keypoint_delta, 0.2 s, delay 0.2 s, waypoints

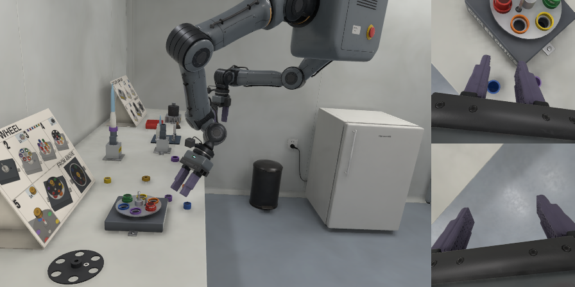R 40 349 1542, -3 100 -1, 50 2 87, 94. L -81 443 951, -47 78 -42, -67 -1 74, 38. Base. Camera 513, 2 29 96, 100 -7 0

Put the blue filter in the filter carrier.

R500500499 L523523506501502503500502503 B500500500
